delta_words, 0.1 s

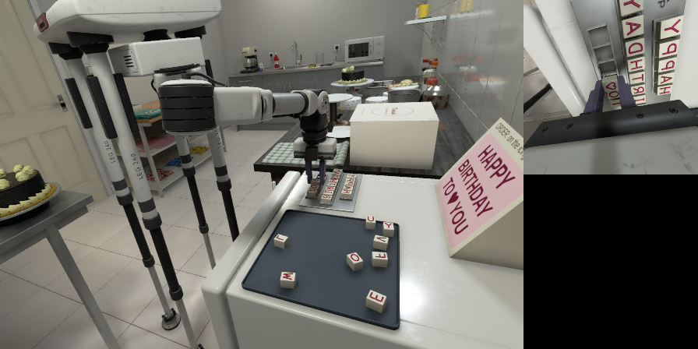R 115 372 725, -1 100 0, 91 1 -41, 25. Base. Camera 409, -5 42 91, 99 12 0

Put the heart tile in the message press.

R down 7 close 6
